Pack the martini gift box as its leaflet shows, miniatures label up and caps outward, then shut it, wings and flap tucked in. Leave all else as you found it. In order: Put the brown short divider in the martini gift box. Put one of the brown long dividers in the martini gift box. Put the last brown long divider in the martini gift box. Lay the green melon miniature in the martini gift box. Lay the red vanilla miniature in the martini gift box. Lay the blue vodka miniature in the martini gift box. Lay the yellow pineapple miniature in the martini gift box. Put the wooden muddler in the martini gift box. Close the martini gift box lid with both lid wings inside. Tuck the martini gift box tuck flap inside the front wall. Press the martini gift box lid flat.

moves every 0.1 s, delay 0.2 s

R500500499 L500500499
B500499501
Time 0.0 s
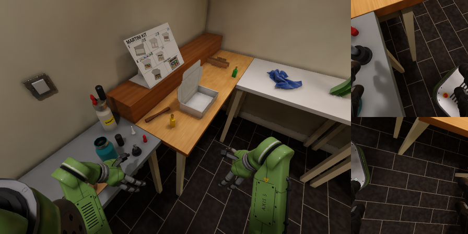C546 R555647317485594530535476591126t518426647i518574647m482574647r482426647e552627232 L454654315540582540559510420126t518574647i518426647m482426647r482574647e460642232

B502496503
B504491506
L501499500 B506486510
B507482514
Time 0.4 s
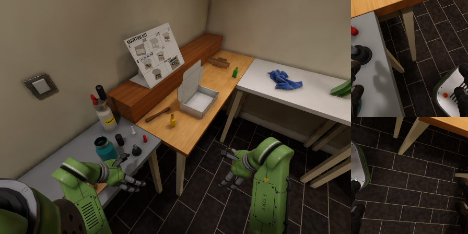C546 R555647317485594530535476591126t518426647i518574647m482574647r482426647e552627232 L454654315540582540559510420126t518574647i518426647m482426647r482574647e461642233

R503500500 B509478517
B511474520
B513470523
B514466526
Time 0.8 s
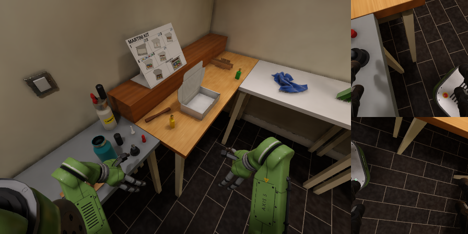C546 R555647317485594530535476591126t518426647i518574647m482574647r482426647e551627232 L454654315540582540559510420126t518574647i518426647m482426647r482574647e459642233

B516462529
B518458532
B520455534
B521452536
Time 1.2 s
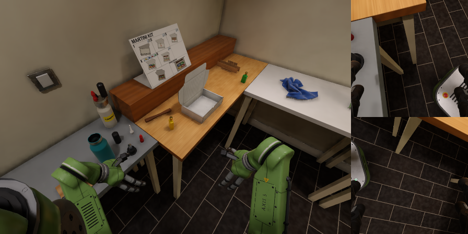C546 R555647317485594530535476591126t518426647i518574647m482574647r482426647e550627232 L454654315540582540559510420126t518574647i518426647m482426647r482574647e459642233

B522449539
B524446542
B525443544
B526440546
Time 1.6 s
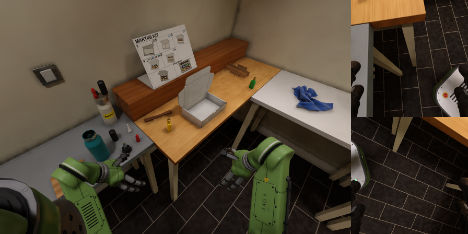C546 R555647317485594530535476591126t518426647i518574647m482574647r482426647e552627233 L454654315540582540559510420126t518574647i518426647m482426647r482574647e461642233

B527438548
B529436549
B530434551
B530433551
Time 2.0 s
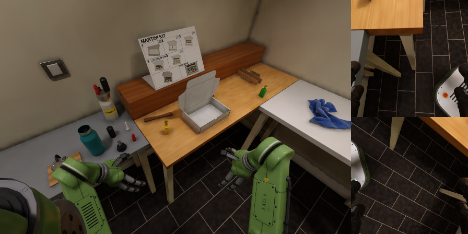C546 R555647317485594530535476591126t518426647i518574647m482574647r482426647e548627231 L454654315540582540559510420126t518574647i518426647m482426647r482574647e457642233

B531432553
B531431553
B532430554
B532429555
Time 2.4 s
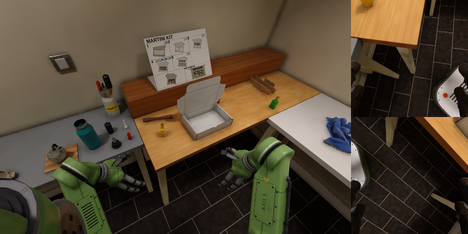C546 R555647317485594530535476591126t518426647i518574647m482574647r482426647e548627231 L454654315540582540559510420126t518574647i518426647m482426647r482574647e457642233

B532429555
B532429554
B532430554
B532431554
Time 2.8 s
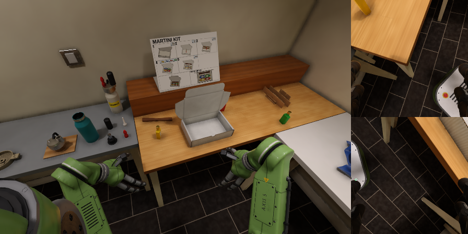C546 R555647317485594530535476591126t518426647i518574647m482574647r482426647e552627233 L454654315540582540559510420126t518574647i518426647m482426647r482574647e460642233

B531432553
B530433552
B530433551
B529435549
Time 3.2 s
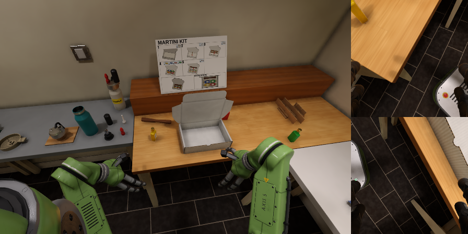C546 R555647317485594530535476591126t518426647i518574647m482574647r482426647e548627231 L454654315540583540559510420126t518574647i518426647m482426647r482574647e457642233

B528437548
B527440547
B526443544
B525445542
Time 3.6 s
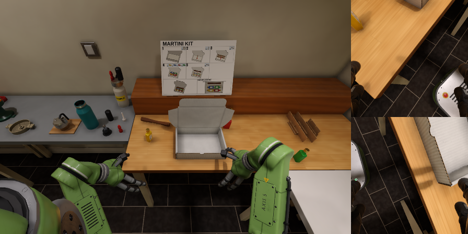C546 R554647317485594530535476591126t518426647i518574647m482574647r482426647e551627233 L454654315540583540559510420126t518574647i518426647m482426647r482574647e460642233

B523448540
B521451538
B519454536
B518457533
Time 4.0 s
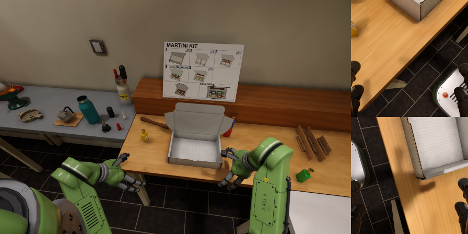C546 R554647316485594530535476591126t518426647i518574647m482574647r482426647e549627231 L454654315540583540559510420126t518574647i518426647m482426647r482574647e457642232

B517460530
B515465526
B513469524
B511473521
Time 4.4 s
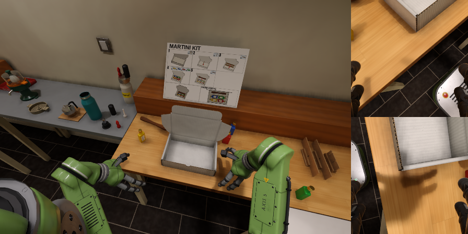C546 R554647317485594530535476591126t518426647i518574647m482574647r482426647e551627233 L454654315540583540559510420126t518574647i518426647m482426647r482574647e460642233

B510477518
B508481514
B506485511
B504490507
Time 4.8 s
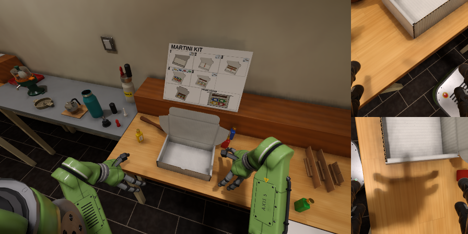C546 R554647316485594530535476591126t518426647i518574647m482574647r482426647e550627232 L454654315540583540559510420126t518574647i518426647m482426647r482574647e459642232

B502495504
hold
hold
hold
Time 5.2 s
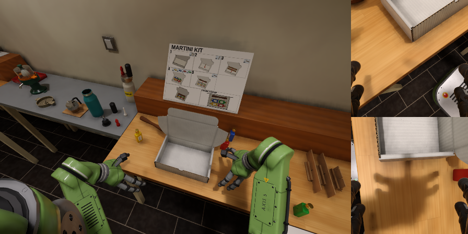C546 R554647316484594530535477591126t518426647i518574647m482574647r482426647e551627232 L454654315540583540559510420126t518574647i518426647m482426647r482574647e460642232

hold
hold
R500500509500497499500t500502500i500498500m500498500r500502500 L497496507501499503500t500498500i500502500m500502500r500498500
R501500519500494497500t500508500i500492500m500492500r500508500 L492492517502498506500t500492500i500508500m500508500r500492500
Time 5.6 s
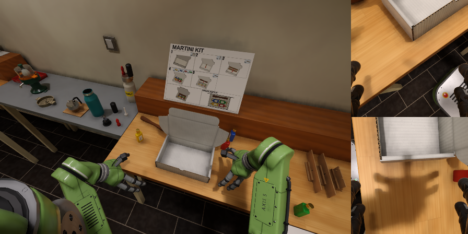C546 R555647317485594530535476591126t518426647i518574647m482574647r482426647e552627233 L454654315540582540559510420126t518574647i518426647m482426647r482574647e461642233

R511499529501490495500t500512500i500488500m500488500r500512500 L486487531503498509500t500488500i500512500m500512500r500488500
R523500533501487494500t500511500i500489500m500489500r500511500 L480484541504497512500t500489500i500511500m500511500r500489500
R538500522501486493500t500508499i500490499m500490499r500511499 L478481546504496514500t500491500i500511500m500511500r500489500
R549500506501485493500t500506500i500489500m500489500r500511500 L478480547505495515500t500494500i500511500m500511500r500489500
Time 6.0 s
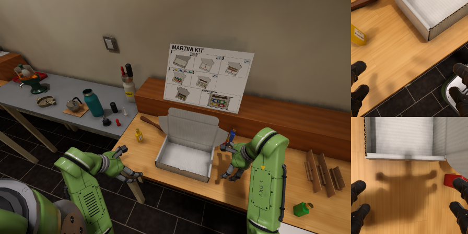C546 R558647326486595529523474594112t518436647i518564647m482564647r482436647e553626240 L449650324530585543560519422113t518564647i518436647m482436647r482564647e456643239

R555500495501485493500t500505500i500489500m500489500r500511500 L478479546506495515500t500496500i500511500m500511500r500489500
R555500492501485493500t500506500i500488500m500488500r500512500 L478479545506495515500t500495500i500511500m500511500r500489500
R555500492500485492500t500507500i500489500m500489500r500511500 L478479546506495515500t500493500i500511500m500511500r500489500
R554500493500485492500t500508500i500489500m500489500r500511500 L478481544505496515500t500492500i500511500m500511500r500489500
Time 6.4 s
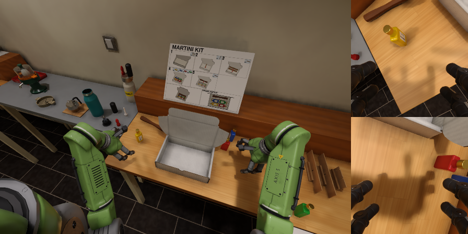C546 R578648328489596527499473596091t518444647i518551647m482551647r482449647e558622247 L439642344509586550559536427092t518556647i518448647m482448647r482552647e450641256

R554500493500484493500t500508500i500488500m500488500r500512500e517487510 L483485535504497512500t500492500i500512500m500512500r500488500
R554501493500484493500t500509500i500488500m500488500r500512500 L489490523504497508500t500491500i500512500m500512500r500488500
R554500492500485493500t500509500i500488500m500488500r500512500 L494495510t500491500i500512500m500512500r500488500
R554500492499485493500t500509500i500488500m500488500r500512500 L498498501t500491500i500512500m500512500r500488500
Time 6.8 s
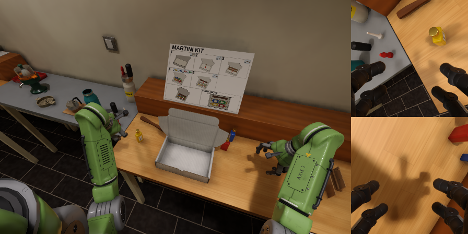C546 R601649326492597525474474593068t518453647i518538647m482538647r482462647e565619251 L430636361491583555554550433070t518547647i518461647m482461647r482539647e448637271

R554500492499485493500t500511500i500488500m500488500r500512500 Lt500490500i500505500m500505500r500495500
R554500493499485492500t500512500i500487500m500487500r500513500 Lt500488500i500505500m500505500r500495500
R554500493499484492500t500512500i500494500m500494500r500506500 Lt500488500
R554500494499484493500t500512500i500494500m500494500r500506500 Lt500494498i500513497m500513497r500487497
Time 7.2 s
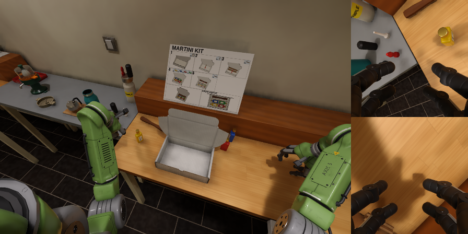C546 R624650323495597522452478585042t518466647i518524647m482524647r482476647e575614256 L429636363489582556554552434047t518535647i518473647m482473647r482527647e447637273

R554500494499485493500t500512500 Lt500498500i500501500m500501500r500499500
R554500493499485493500t500503499i500492498m500492498r500508498e531481510 Lt500498500i500499500m500499500r500501500e500501501
R553500493499484493500t500510496i500481493m500481493r500519493
R553499493499484493500t500501500i500499500m500499500r500501500
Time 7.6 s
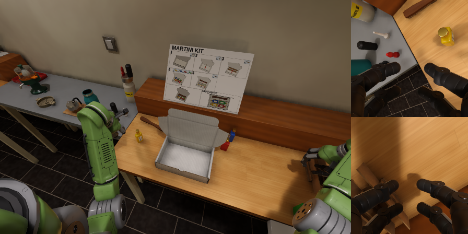C546 R644650321498598520434484573023t518479647i518518647m482518647r482483647e588608260 L429636363489582556554552434031t518527646i518480646m482480646r482520646e447637273

R554499494499484493500t500508498i500493497m500493497r500506497
R553501494498485493500t500499502i500510503m500509503r500491503
R550508494498485493500i500507502
R544514495498485494500e530487507
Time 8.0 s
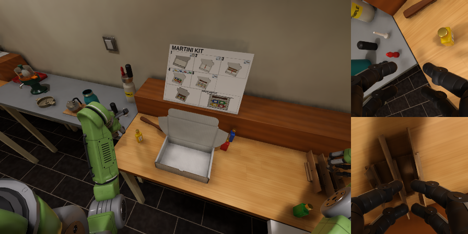C546 R670650318502598518416492553006t518486645i518508644m482508644r482491644e602599264 L429636363489582556554553434033t518525647i518475647m482475647r482525646e447637273

R528518496499490495500 Le500501502
R511518499500495497500
R501511500
hold
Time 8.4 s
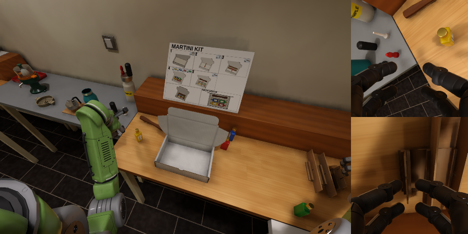C546 R685656316505599516407498538015t518484646i518516646m482516646r482485647e615591267 L429634363488582556554553434033t518525647i518475647m482475647r482525646e447637274

hold
R499499500500500499500
hold
hold
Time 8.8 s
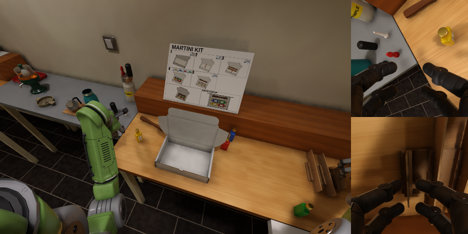C546 R686658317506599516407499537016t518484646i518516646m482516647r482485647e616592268 L429635363489582556554553434033t518525647i518475647m482475647r482525646e447637273

R498498499 L498499499
R497497498
L498500498
hold
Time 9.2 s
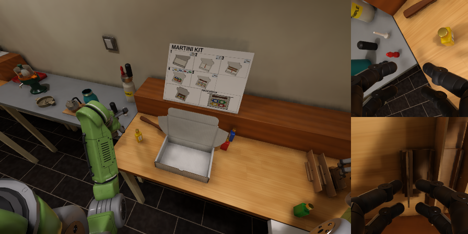C546 R686658317506599516407500537016t518484646i518516646m482516647r482485647e615592267 L429634363488582556554553434033t518525647i518475647m482475647r482525646e447637273

hold
hold
R499504499
R500510498
R499517497
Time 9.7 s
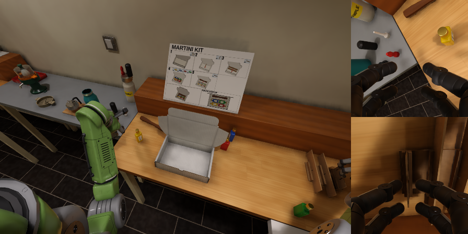C546 R685658316506599516407500537016t518484646i518516646m482516647r482485647e615593267 L429635363489582556554553434033t518525647i518475647m482475647r482525646e447637273

R499519497501500499500
R499517498
R499511499
R499505499
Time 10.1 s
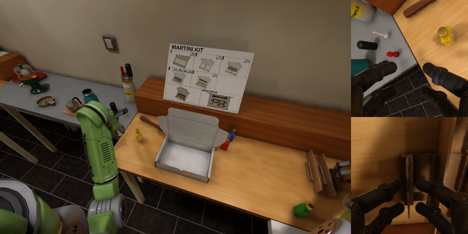C546 R686665316506598516407500537016t518484646i518516646m482516647r482485647e615595267 L429635363489582556554553434033t518525647i518475647m482475647r482525646e447637273

hold
hold
hold
hold
